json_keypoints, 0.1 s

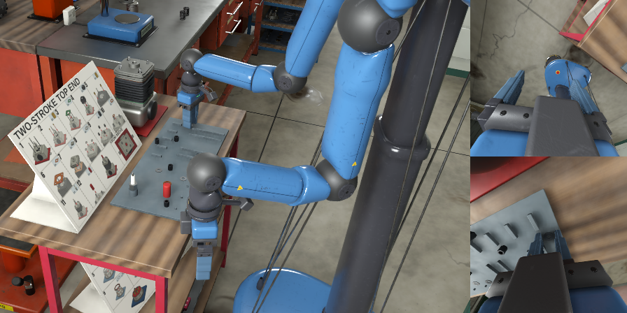R 447 -365 823, 0 0 -100, -41 -91 0, 26. L 347 347 940, 0 0 -100, 17 -99 0, 94. Base. Camera 309 1145 1775, -1 -81 -58, -100 -4 8
{"right": {"points": [447.7, -364.7, 942.5, 456.7, -343.6, 822.5, 437.9, -385.6, 822.6]}, "left": {"points": [347.6, 347.0, 1060.1, 357.2, 291.0, 940.0, 337.6, 403.3, 940.1]}, "base": [0.0, 0.0, 0.000]}

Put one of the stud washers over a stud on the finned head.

{"right": {"points": [447.5, -364.5, 938.3, 456.8, -343.6, 818.2, 438.0, -385.6, 818.3]}, "left": {"points": [347.8, 346.9, 1060.1, 357.3, 290.8, 940.1, 337.8, 403.1, 940.2]}, "base": [0.0, 0.1, 0.000]}
